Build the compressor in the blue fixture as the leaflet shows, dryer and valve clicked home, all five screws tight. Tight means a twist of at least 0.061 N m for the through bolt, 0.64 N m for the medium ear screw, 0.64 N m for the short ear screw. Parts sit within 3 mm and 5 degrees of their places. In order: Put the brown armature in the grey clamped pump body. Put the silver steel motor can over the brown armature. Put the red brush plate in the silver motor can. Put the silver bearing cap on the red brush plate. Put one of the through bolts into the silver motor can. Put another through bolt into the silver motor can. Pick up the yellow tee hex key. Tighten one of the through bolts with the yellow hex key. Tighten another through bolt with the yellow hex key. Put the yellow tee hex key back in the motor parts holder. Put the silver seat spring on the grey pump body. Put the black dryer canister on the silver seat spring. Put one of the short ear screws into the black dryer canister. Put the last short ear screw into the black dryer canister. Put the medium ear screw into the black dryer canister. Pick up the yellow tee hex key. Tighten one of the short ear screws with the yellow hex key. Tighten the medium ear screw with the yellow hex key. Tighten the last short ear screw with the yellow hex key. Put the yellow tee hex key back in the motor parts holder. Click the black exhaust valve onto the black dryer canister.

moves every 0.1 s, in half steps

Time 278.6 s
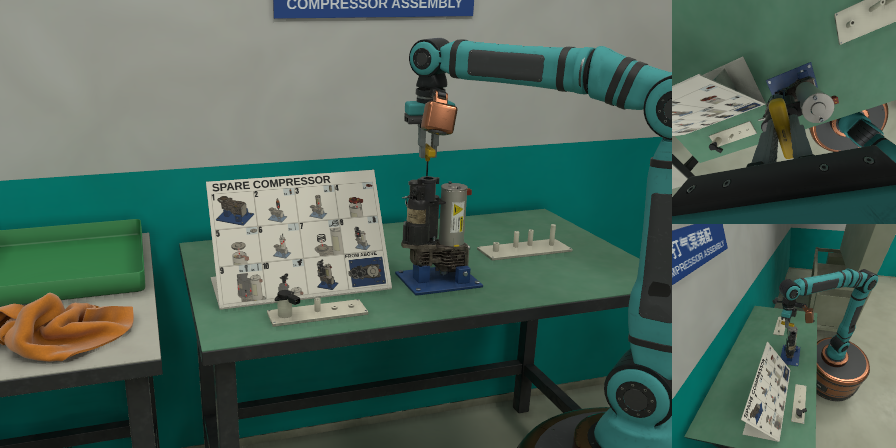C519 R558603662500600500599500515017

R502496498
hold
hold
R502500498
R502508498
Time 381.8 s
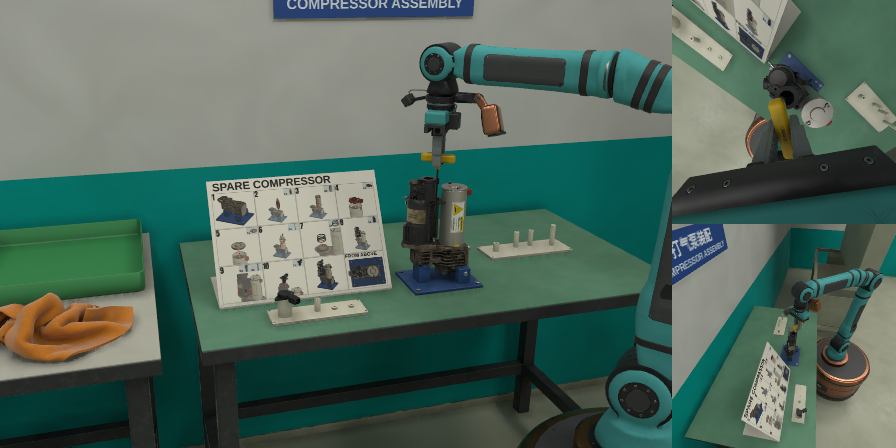C519 R562604647500600500537500593017

R504486499500476500500
R504486498500430500500
R502490499500388500500
R500494500500362500500
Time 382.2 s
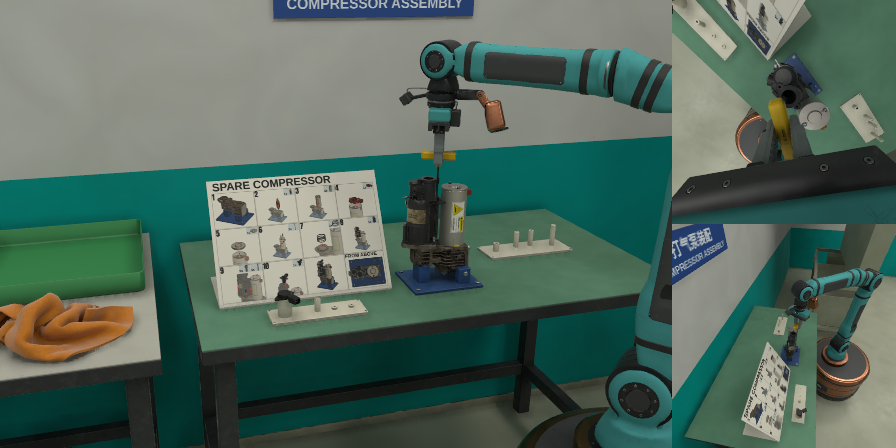C519 R562603647500600500512500599017

R500496500500354500500
R502496498502350500500
R502498499502350501500
R502498496502348501500
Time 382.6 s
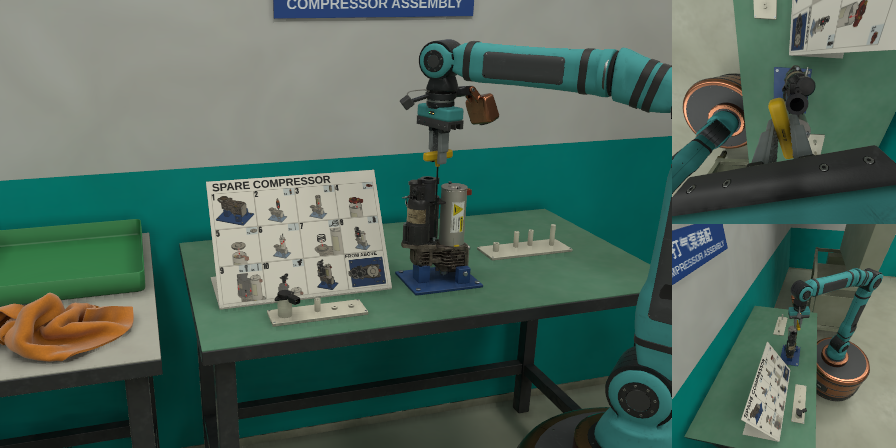C519 R562603647500600500438500579017

R502498497500348500500
R502496499500348500500
R502496499500348500500
R503496497501350502500
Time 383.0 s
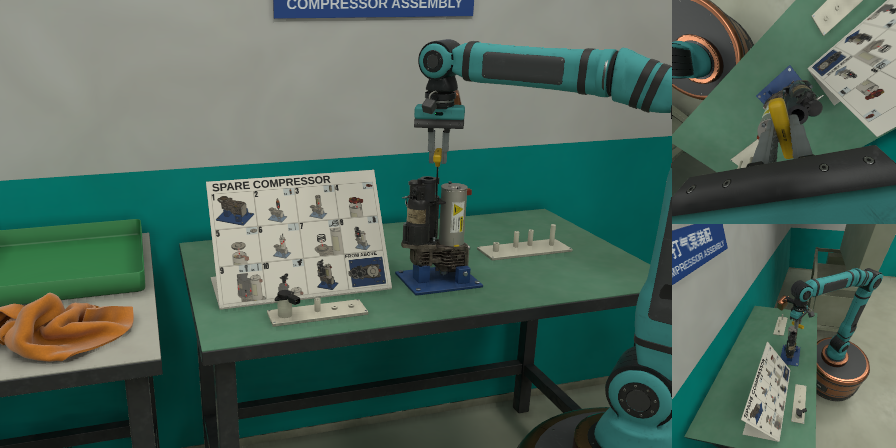C519 R562603647501600500400501509017

R504498498500350502500
R504498498500348502500
R503498499500348500500
R503498499500348500500
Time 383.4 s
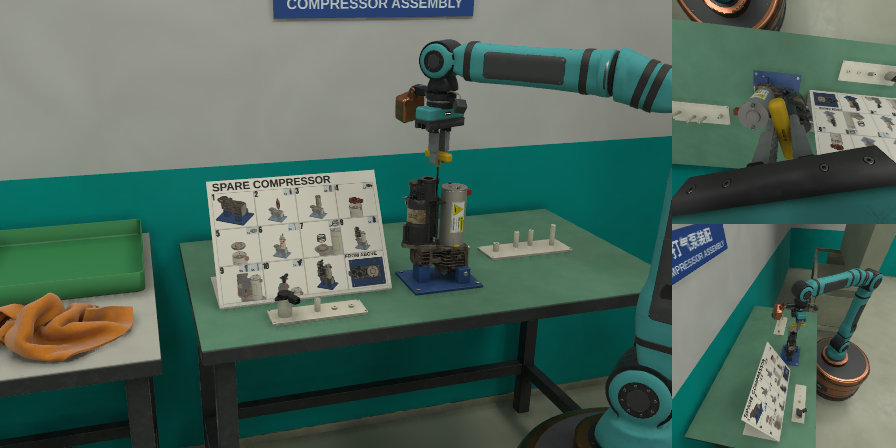C519 R562603647500600500424501435017

R501496498500348500500
R503496498498348501500
R504496498498348501500
R504498499498350500500
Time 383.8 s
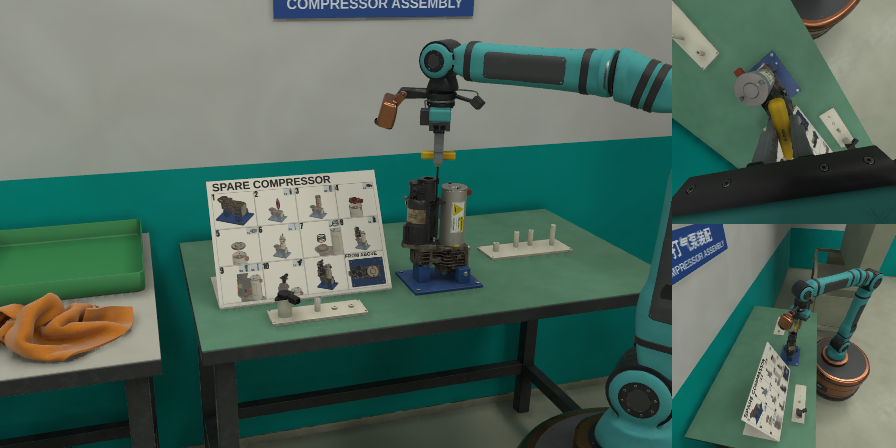C519 R562602647500600500495500400017

R502498500500350500500
R502498500500350500500
R503498499500348500500
R503498499500348500500
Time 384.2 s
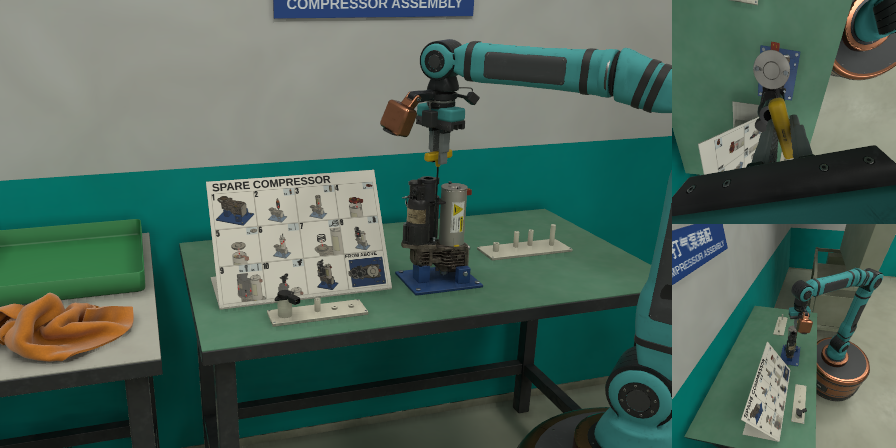C519 R562603647500600501569500427017

R503498500499348499500
R503498500499348498500
R502500499499362498500
R502500500500402500500
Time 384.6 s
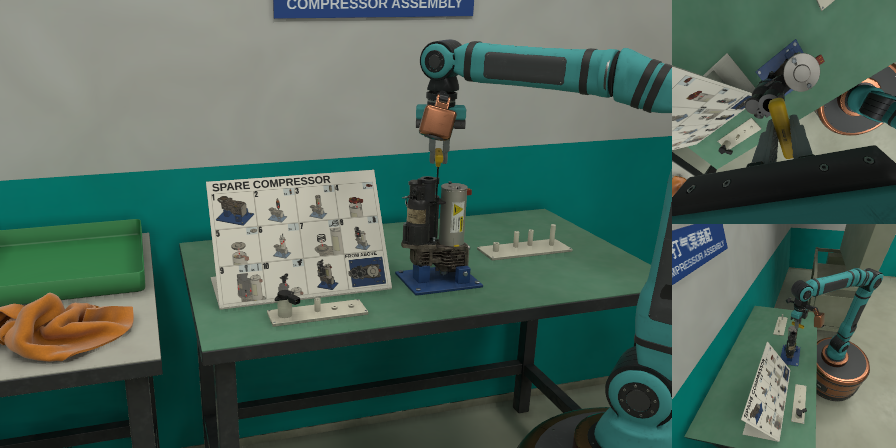C519 R562603647500600500599500490017

hold
hold
hold
R502496498500498500500
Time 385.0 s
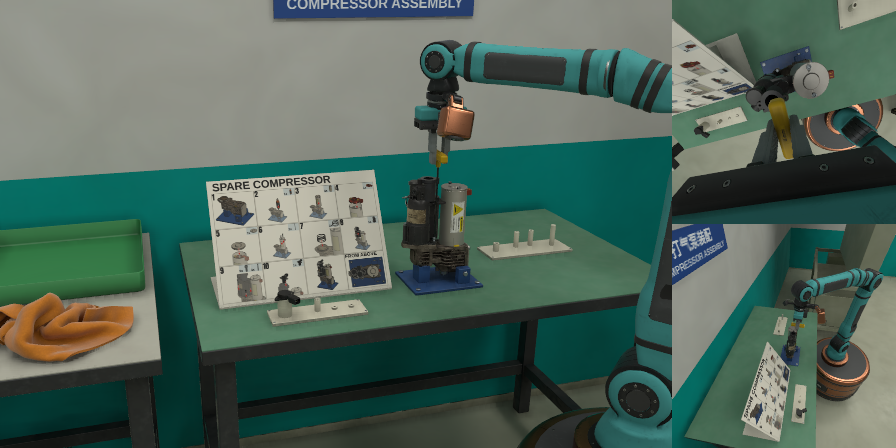C519 R562603647500600500598500522017

hold
hold
R502498499
R500500498
R500504498
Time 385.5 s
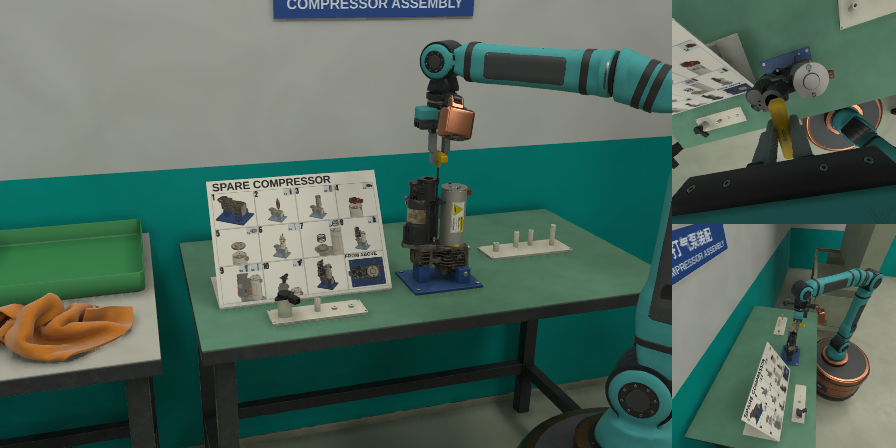C519 R562603647500600500597500523017

R500508498
R502508499
hold
hold
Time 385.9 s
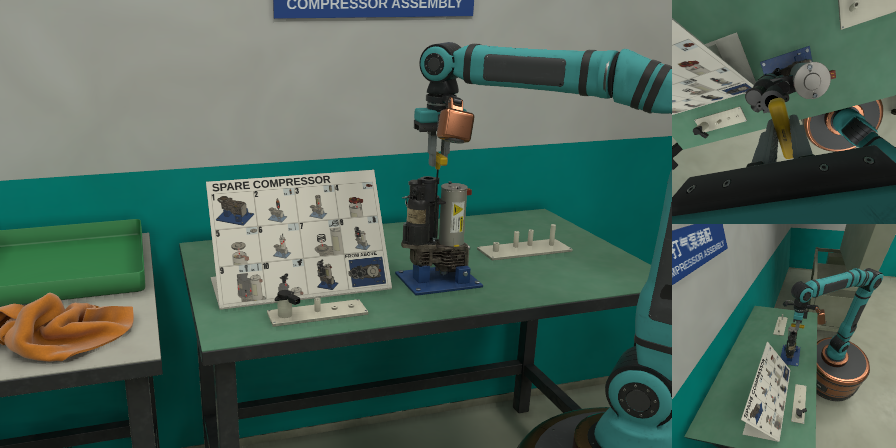C519 R562604647500600500597500522017

hold
R502500499500544500500
R502500499500588500500
R502500498500628500500
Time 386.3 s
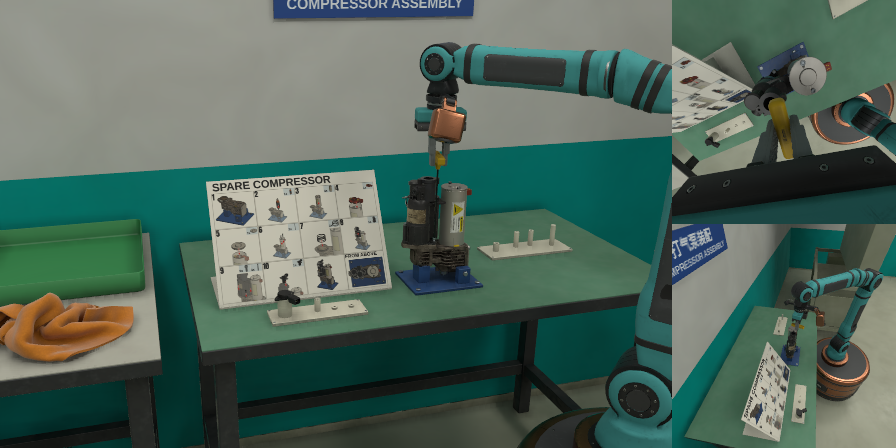C519 R562604647500600500600500507017

R504500498500644500500
R504500500500650500500
R504500499500652500500
R502500499500652500500
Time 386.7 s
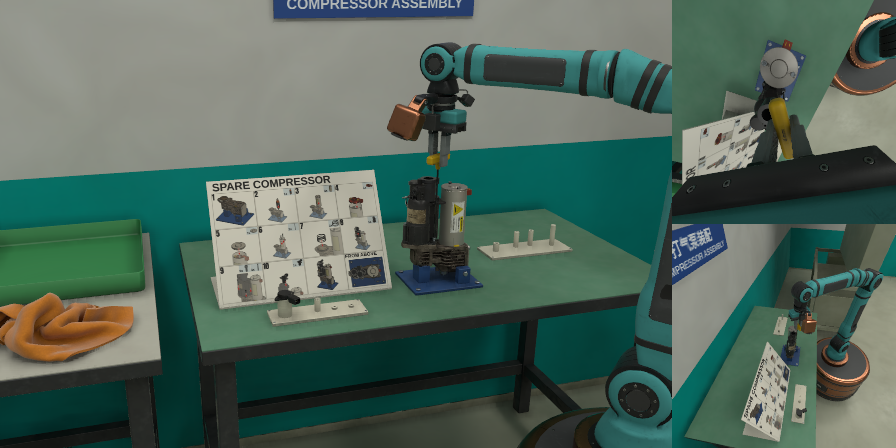C519 R562604647500600500569500428017

R502500499500652500500
R501500498500652500500
R503500499500652500500
R502500499500652500500
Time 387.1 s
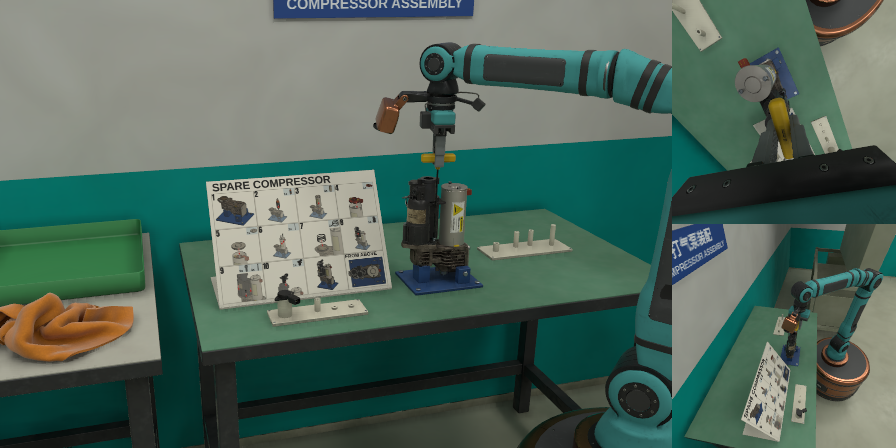C519 R562604647500600499495499400017

R502500498500654500500
R502500498502654498500
R501500497501652497500
R502500499502652499500
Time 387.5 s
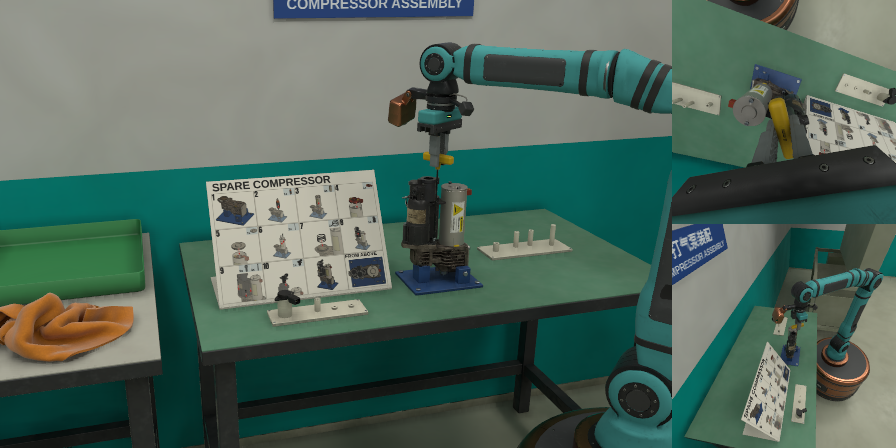C519 R562604647500600500424500435017

R503500500500652500500
R503500500500652500500
R503500499501652498500
R502500498500652498500
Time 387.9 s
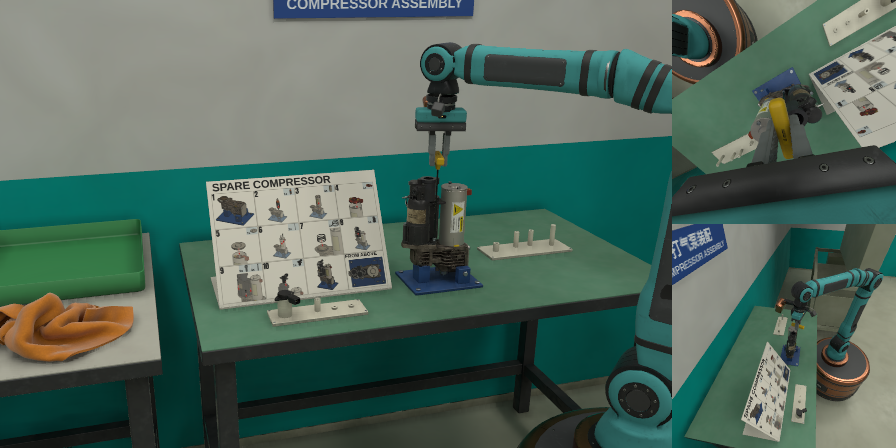C519 R562604647499600500400499510017

R502500500500652498500
R502500500500652498500
R502500499499652498500
R502500499499652498500
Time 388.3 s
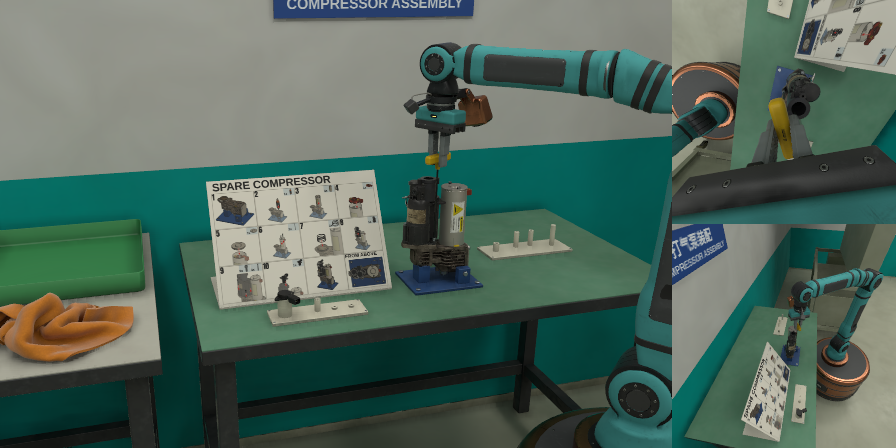C519 R562604647500600500438500579017

R503500500500652500500
R503500499500652500500
R503500499500652500500
R502498498500624500500
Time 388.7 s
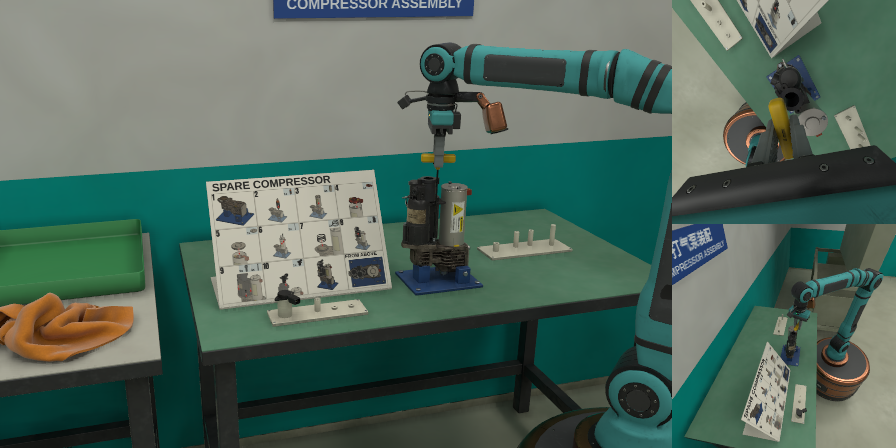C519 R562604647500600500504500600017

R502498500500580500500
R504494499
R504488499500514500500
R504486499500476500500
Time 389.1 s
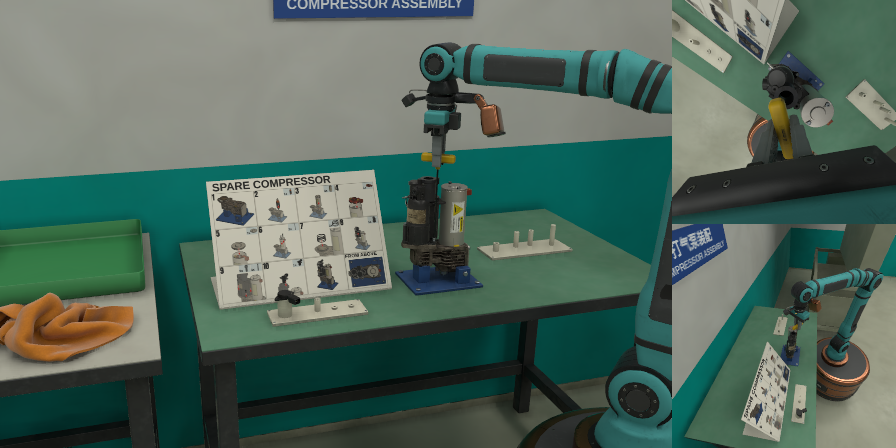C519 R562604647500600500538500593017

R502486499500430500500
R502490499500388500500
R500496500500364500500
R502496498500354500500
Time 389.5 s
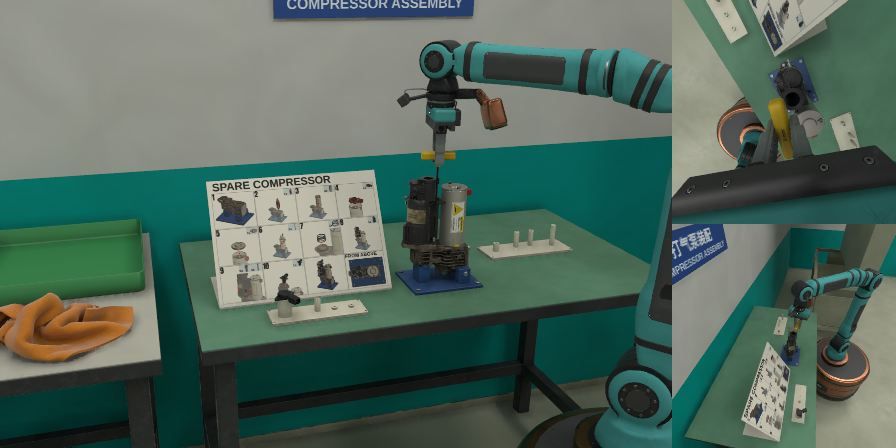C519 R562603647500600499484501599017

R502496498502350500500
R501496498502348501500
R501496498502348501500
R501498498500348500500
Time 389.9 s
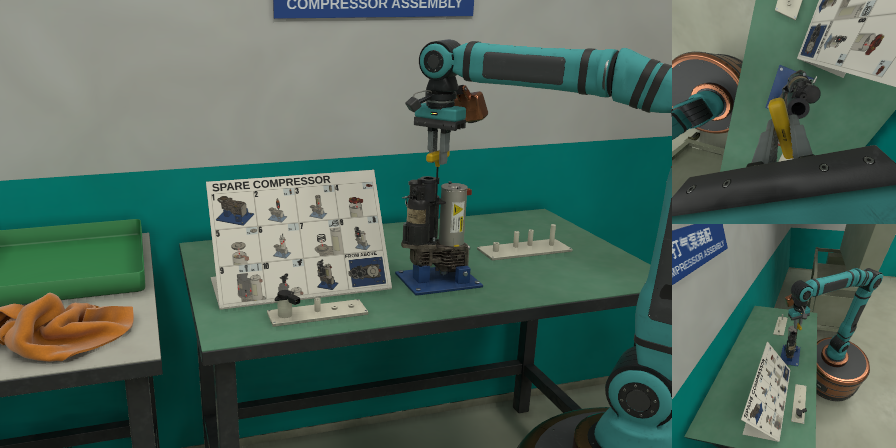C519 R562603647500600500417500556017

R503498497500350500500
R504498498500350500500
R503496497501350502500
R504496498500348502500
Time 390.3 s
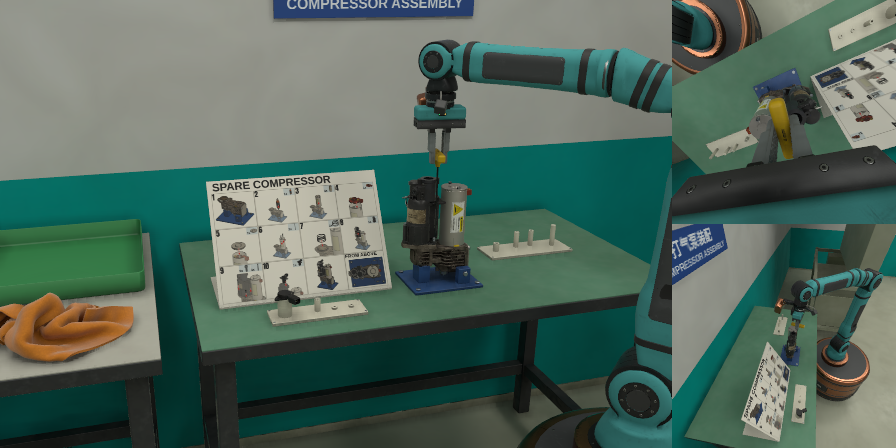C519 R562603647501600500402501480017

R502496498500348502500
R503498499500348500500
R503498499500348500500
R503498500500348500500
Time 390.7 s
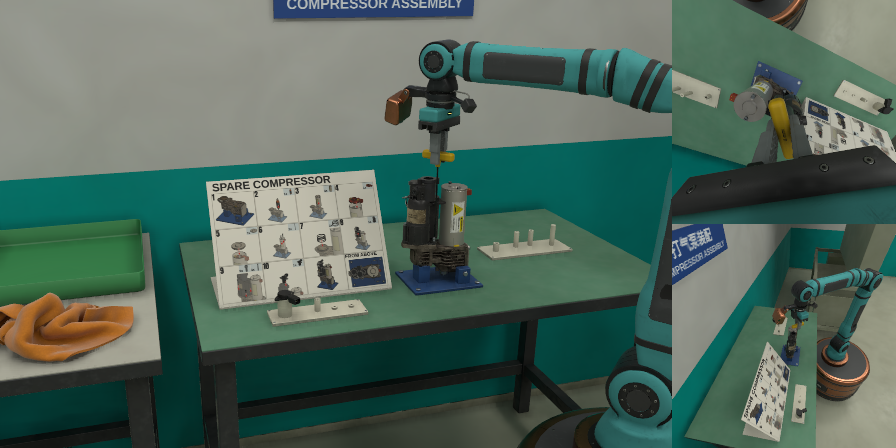C519 R562603647501600500439501421017

R503498498498348501500
R504498498498348501500
R502498500498348500500
R502496500500348500500
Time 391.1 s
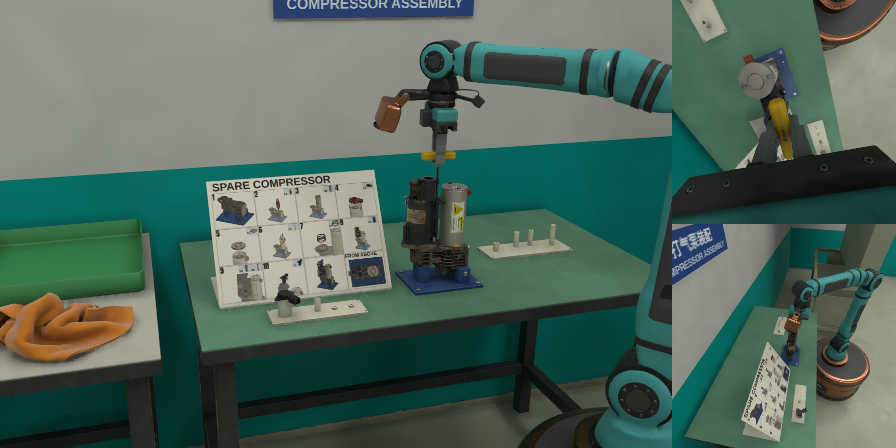C519 R562603647500600500525500403017

R502496500500350500500
R503496499500350500500
R503498499500350500500
R503498500500348500500
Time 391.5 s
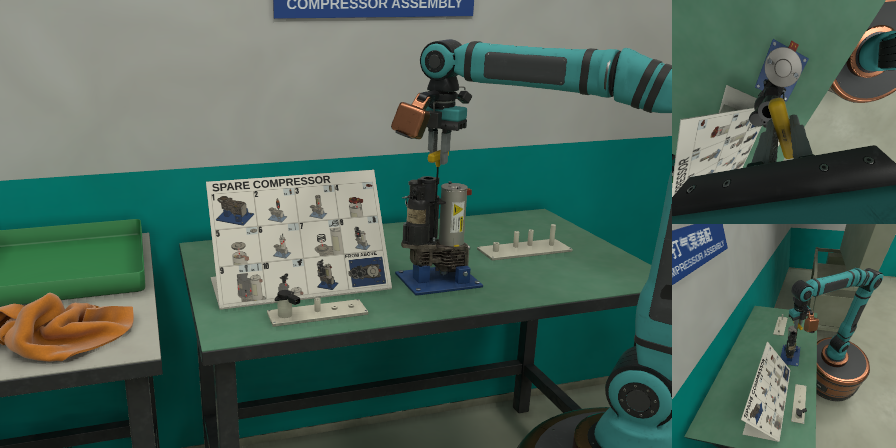C519 R562603647500600500587501451017

R503500500499348498500
R502500499499362498500
R502500500500402498500
hold
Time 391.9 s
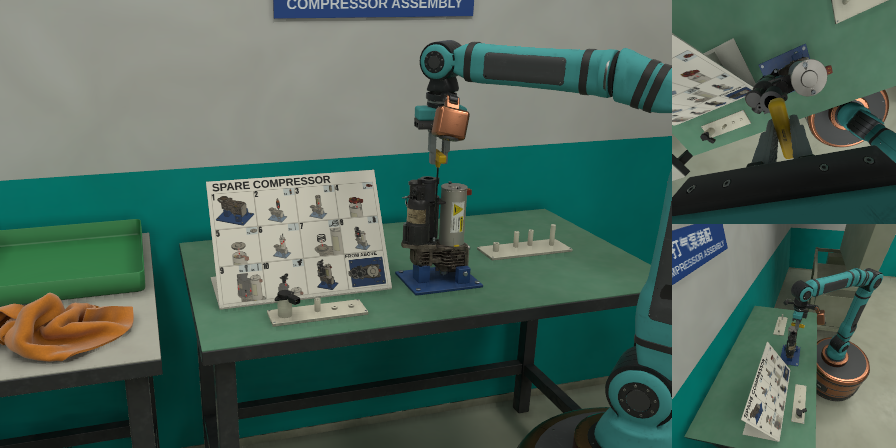C519 R562603647500600500598500517017

R502498498500478500500
hold
hold
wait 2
R502500499
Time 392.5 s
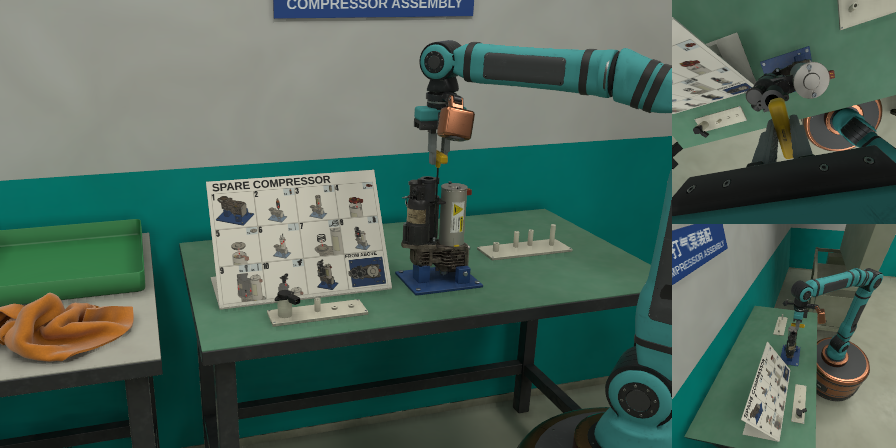C519 R562603647500600500597500523017

R502504499
R502508499
hold
hold
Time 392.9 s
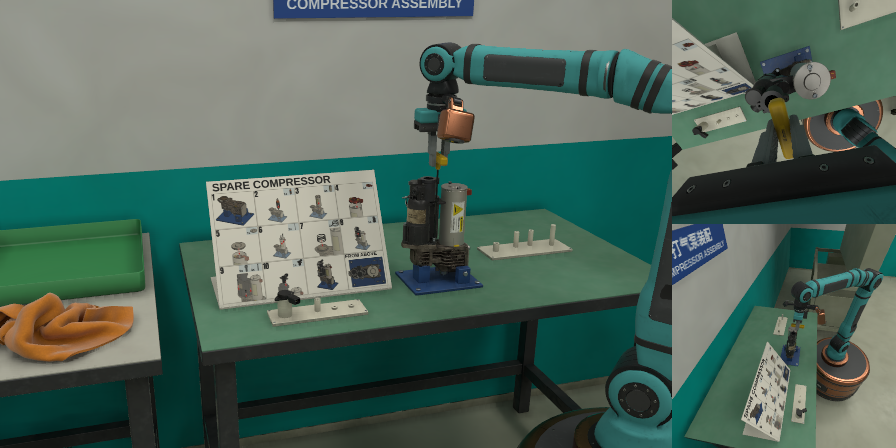C519 R562604647500600500597500523017

hold
hold
R502500499500544500500
R502500499500590500500
R502500498500628500500
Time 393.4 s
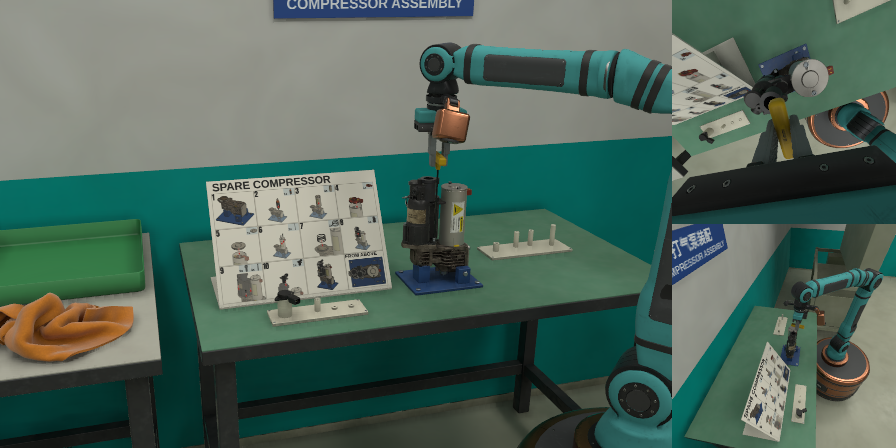C519 R562604647500600500600500507017

R504500498500644500500
R504500500500650500500
R504500499500652500500
R502500499500652500500
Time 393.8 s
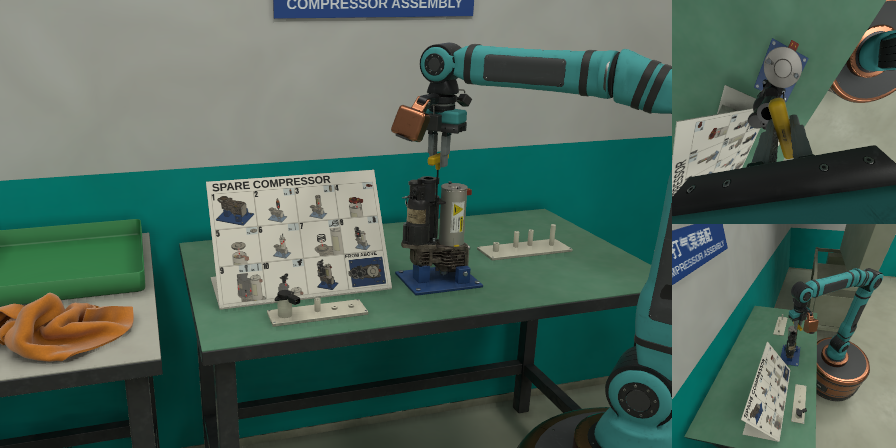C519 R562604647500600500576500435017

R502500499500652500500
R501500498501652498500
R503500499501652498500
R502500499501652498500
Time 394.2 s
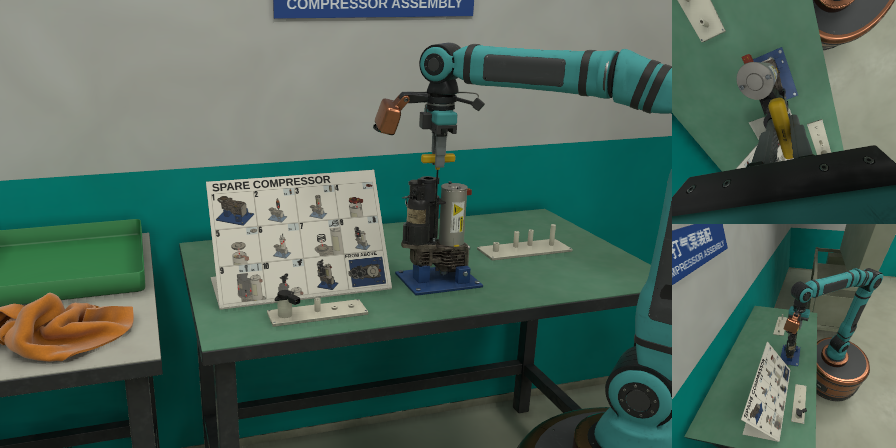C519 R562604647500600499505499400017

R502500498500652500500
R504500497502652500500
R504500499502652499500
R502500499501652497500
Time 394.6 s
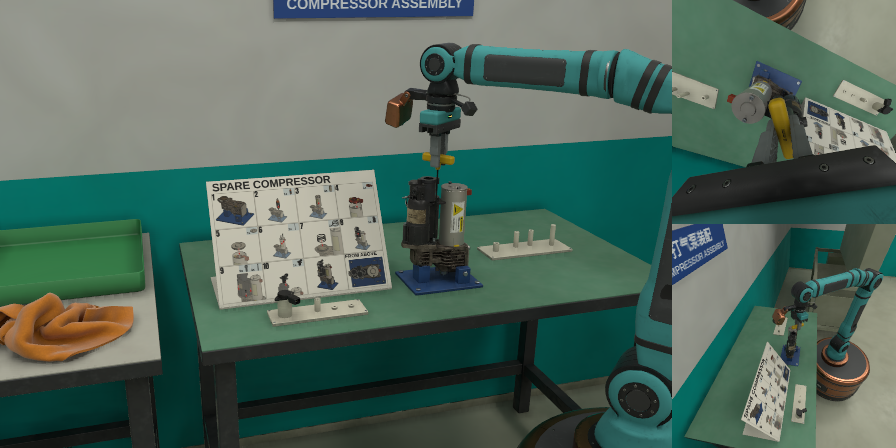C519 R562604647499600500431499427017

R503500500500652497500
R503500500500652497500
R503500499501652498500
R502500498500652498500
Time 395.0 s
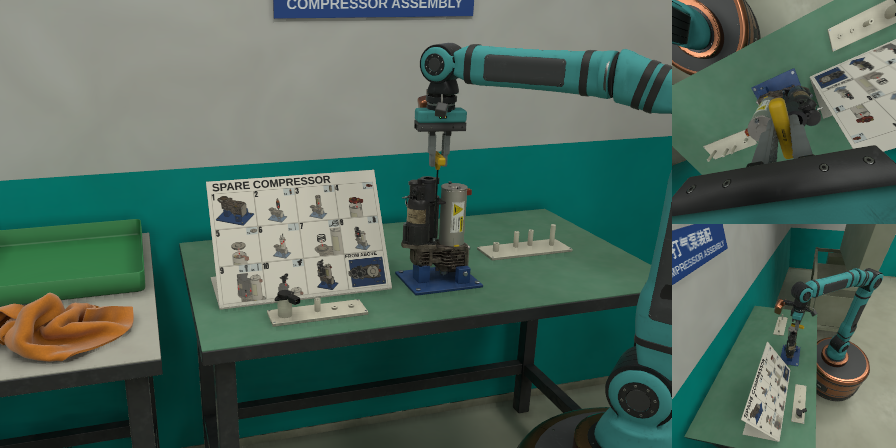C519 R562604647499600500401499490017

R502500500500652498500
R502500500500652498500
R502500499499652498500
R503500501499650498500
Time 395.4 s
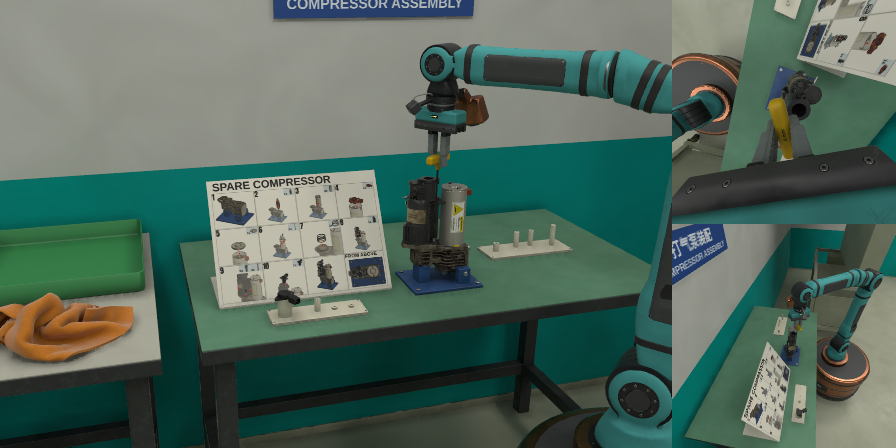C519 R562604647500600500431500573017

R503500500499650499500
R503500499500650500500
R503500499500652500500
R502498498500624500500
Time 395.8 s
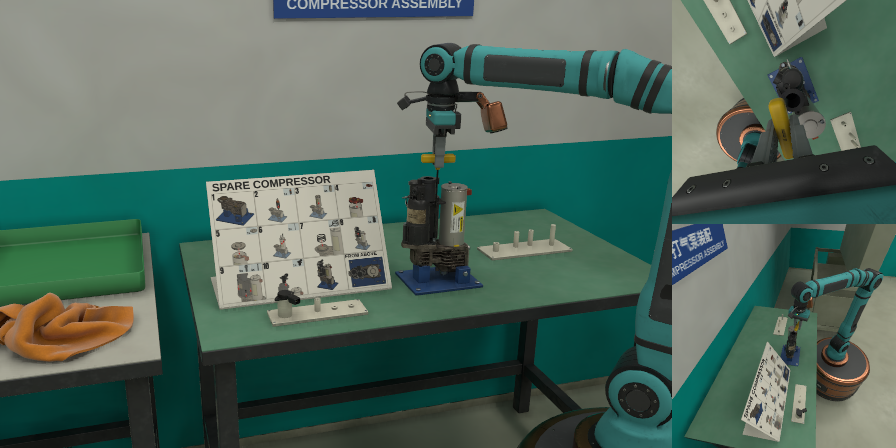C519 R562604647500600500504500600017

R502498500500580500500
R502494500
R504488499
R504486499500476500500
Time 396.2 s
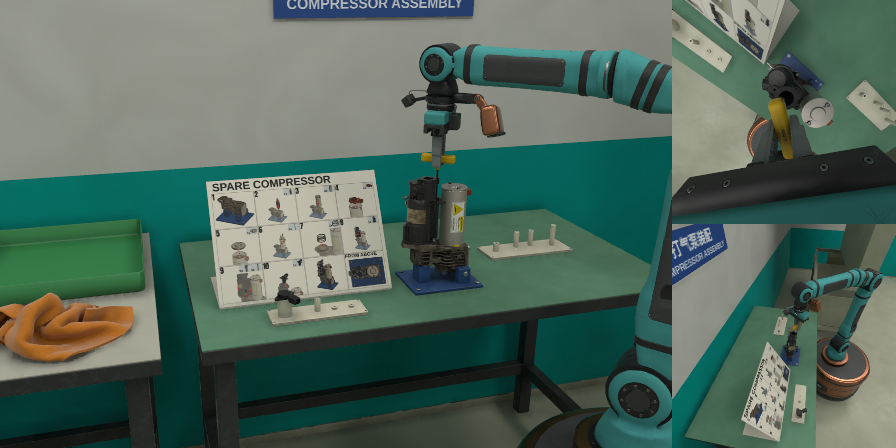C519 R562604647500600500538500592017

R502486499500430500500
R502490499500388500500
R499496498500362500500
R502496498502354500500
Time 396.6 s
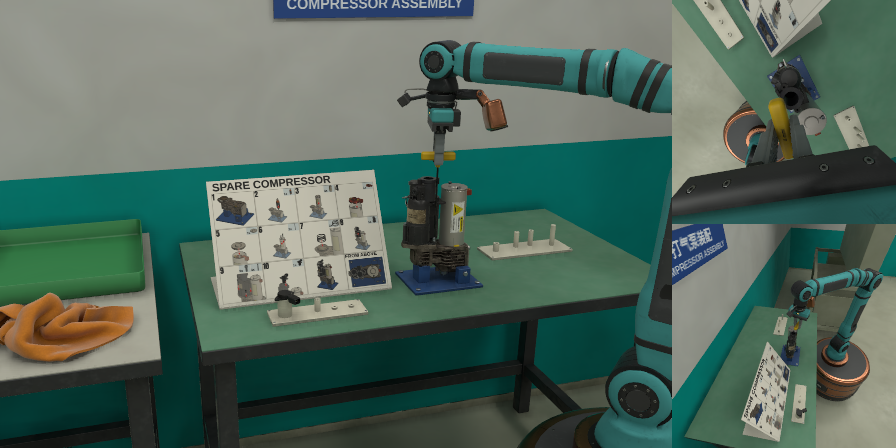C519 R562603647500600499493501600017

R502496498502350500500
R502496499502350501500
R501496498500348500500
R501498498500348500500
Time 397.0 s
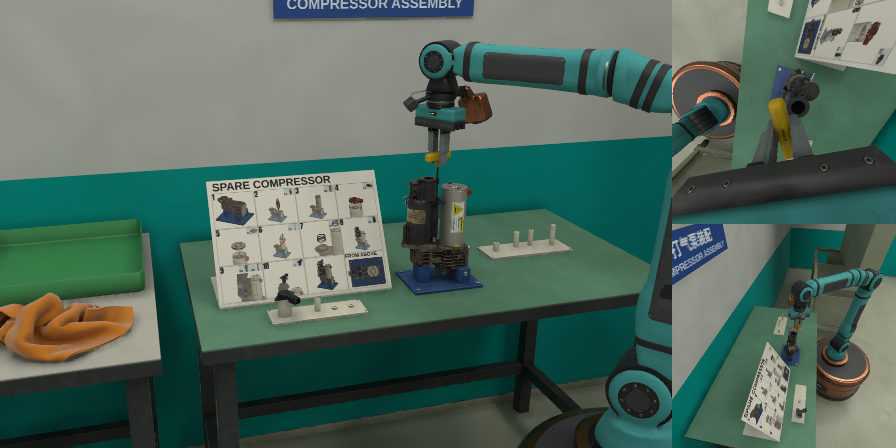C519 R562603647500600500431500572017

R502498499500348500500
R504498498501350502500
R503496497501350502500
R504496498500350502500
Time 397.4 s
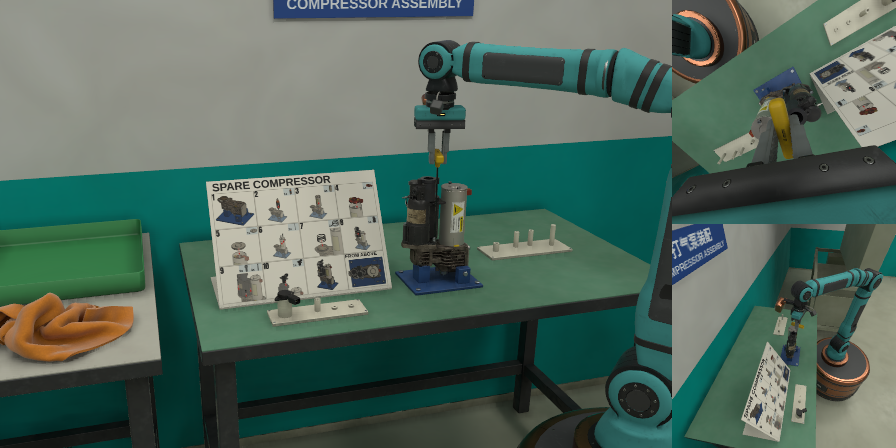C519 R562603647501600500400501500017

R502496498500348500500
R503498499500348500500
R503498499500348500500
R503498497499348502500
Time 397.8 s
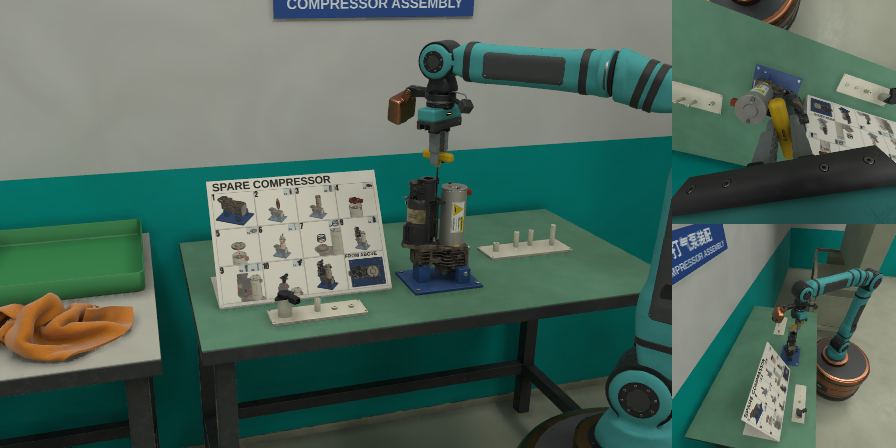C519 R562603647501600500439501421017

R503498498498348501500
R504498498498348501500
R502498500500348500500
R502496500500348500500
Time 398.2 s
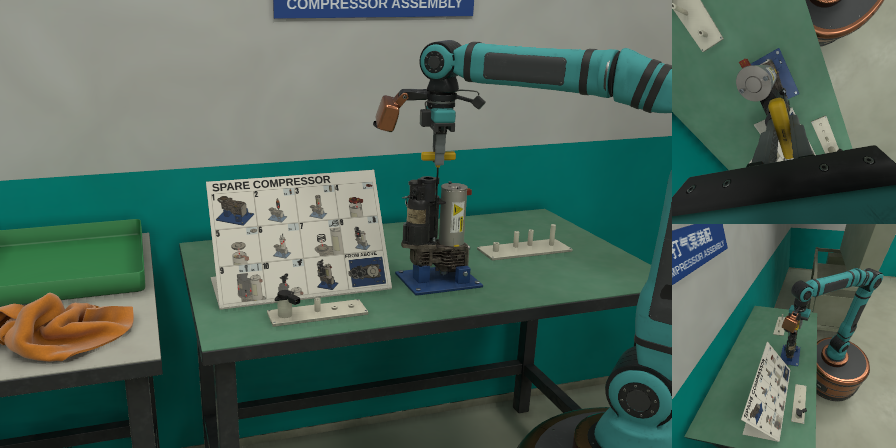C519 R562603647500600500515500401017

R502496500500348500500
R503496499500350500500
R503498499498350499500
R503498500499350499500
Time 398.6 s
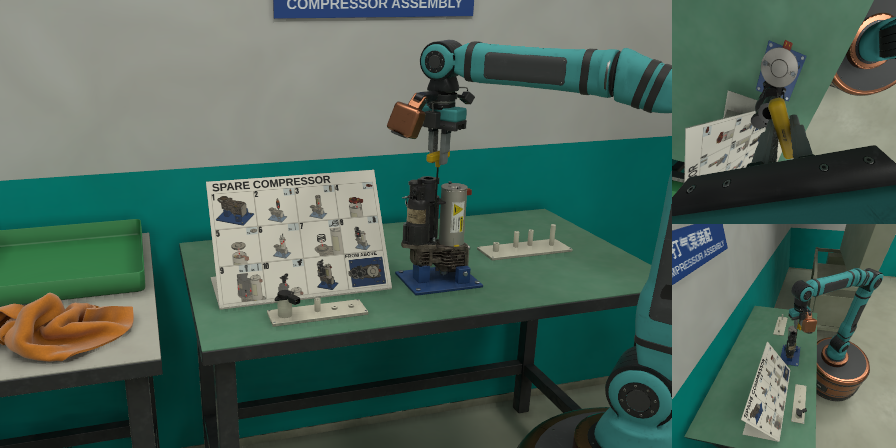C519 R562603647500600500582501443017

R503500500499348498500
R502500499500362500500
R502500500500402500500
R502498498500446500500
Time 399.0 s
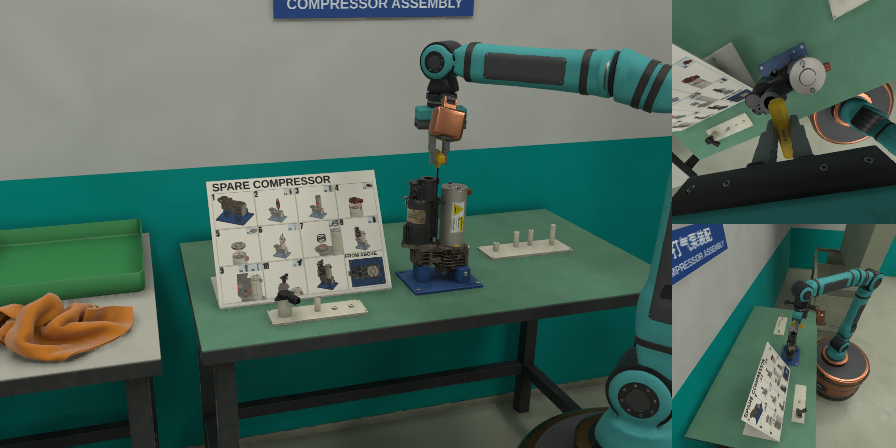C519 R562603647500600500599500513017

hold
hold
hold
hold
R502504498
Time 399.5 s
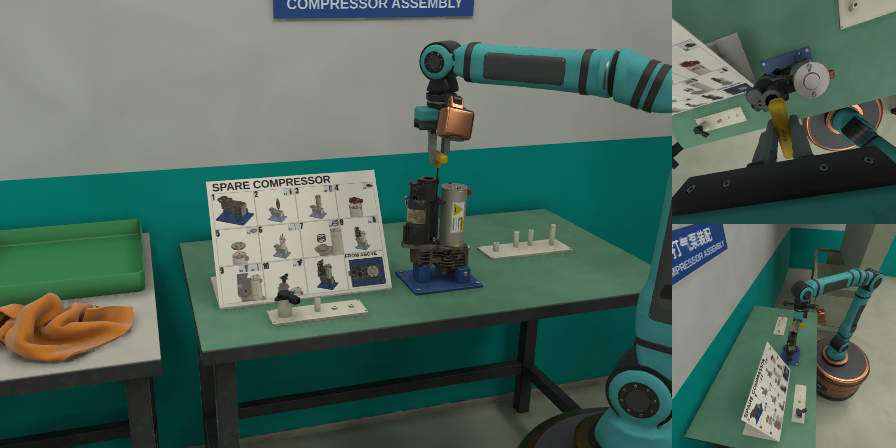C519 R562603647500600500597500522017

R502508498
R502510498
R502506500500498500500
hold
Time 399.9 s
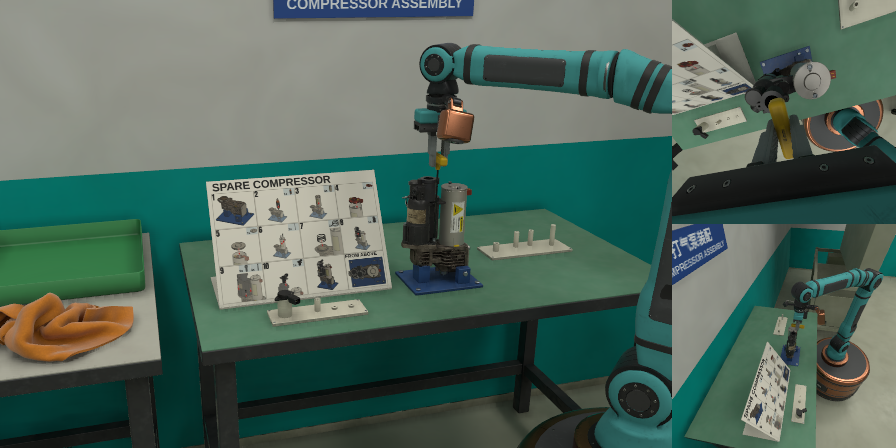C519 R562604647500600500597500522017

hold
R502500499
hold
R502500499500508500500
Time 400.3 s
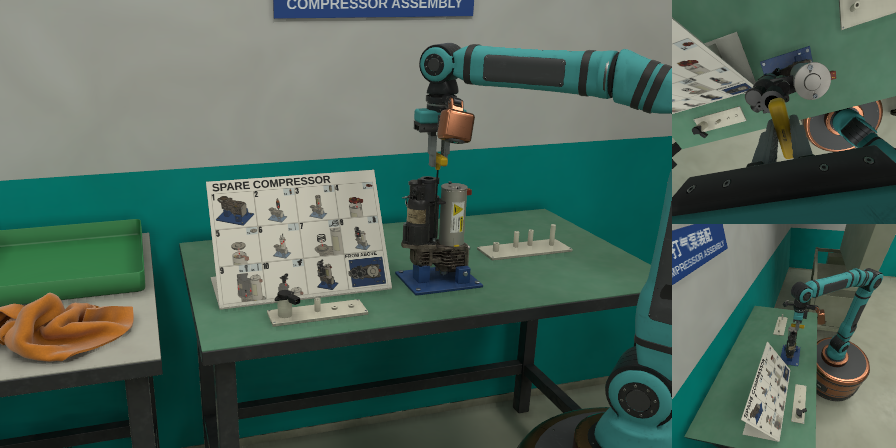C519 R562605647500600500597500523017

R502500499500546500500
R502500499500590500500
R504500499500626500500
R504500498500644500500
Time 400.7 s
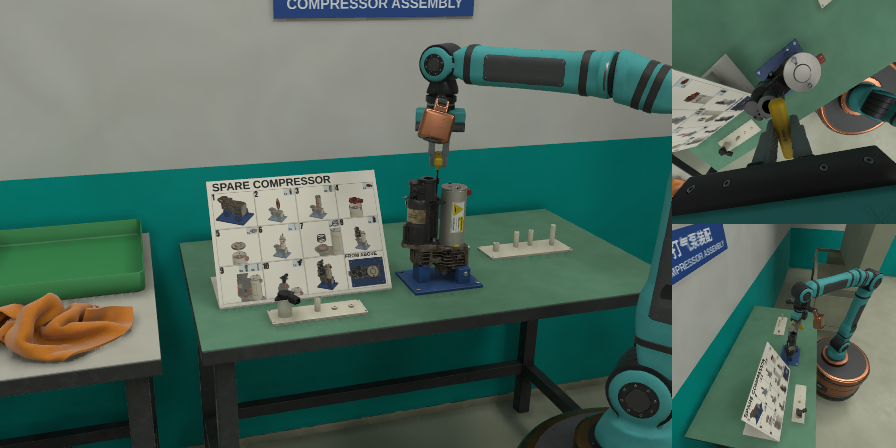C519 R562605647500600500598500479017

R504500498500650500500
R504500499500652500500
R502500499500652500500
R502500499500652500500
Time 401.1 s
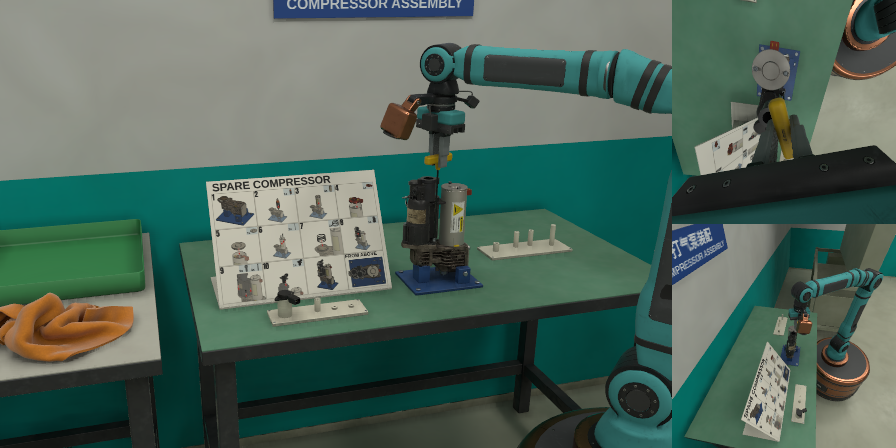C519 R562605647500600500553500415017

R501500498501652498500
R501500498501652498500
R502500499501652498500
R502500498500652500500
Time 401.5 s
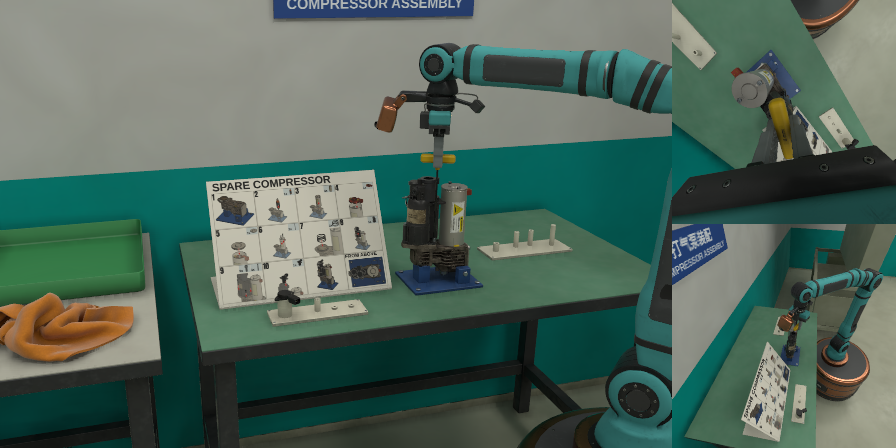C519 R562605647500600499475499403017

R504500497502652500500
R504500499502652499500
R502500499502652499500
R503500500499652499500
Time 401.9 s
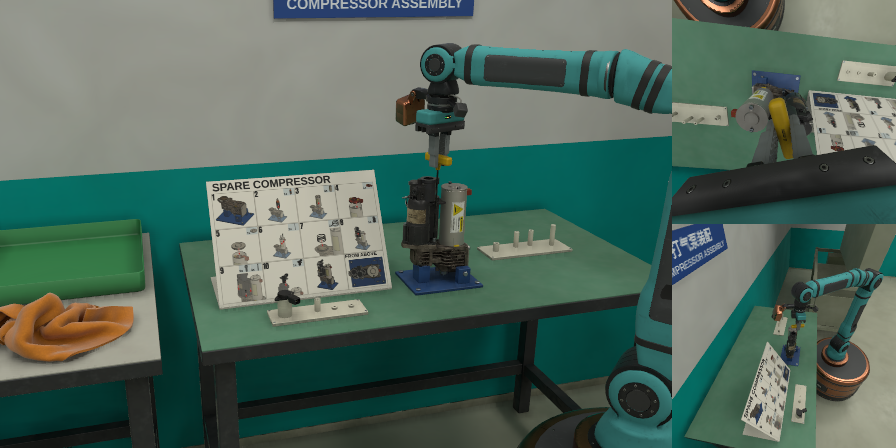C519 R562605647499600500413499451017

R503500500500652497500
R503500499501652498500
R502500498500652498500
R502500498500652498500
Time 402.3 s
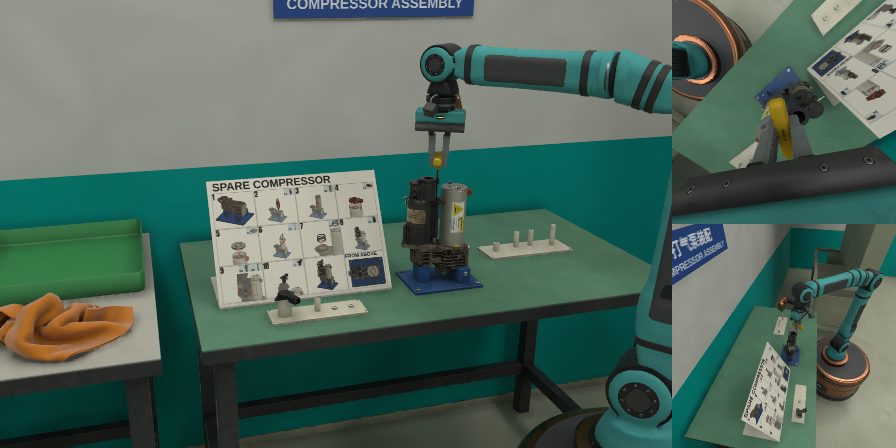C519 R562605647499600500404499529017

R502500500500652498500
R502500499499652498500
R503500501499652498500
R503500500499652499500
